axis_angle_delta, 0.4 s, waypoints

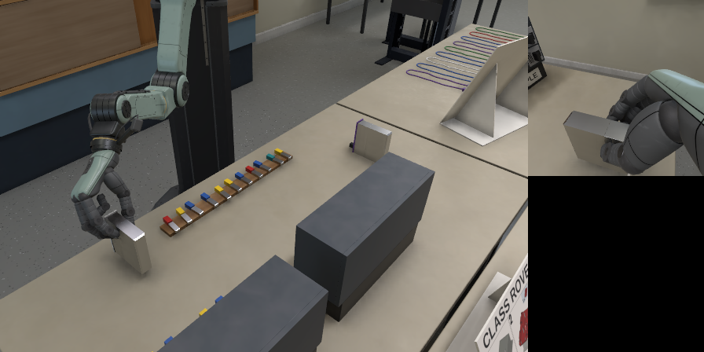R 784 -145 112, 41 39 -82, 69 -72 0, 21, tips 20 35 148, 31 75 150, 8 75 150, -14 48 73. Base. Camera 1484 89 754, -79 9 -60, 11 99 0

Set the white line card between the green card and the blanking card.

position: -1.3 8.5 4.6; rotation: -0.03 -0.04 -1.00 0.4; gripper: 0.6; thumb: 0.3 2.9 -1.0; index: -0.2 -1.4 -0.5; middle: -0.1 -1.5 -0.6; ring: 0.0 0.2 -0.5
base: 0.0 0.0 0.0
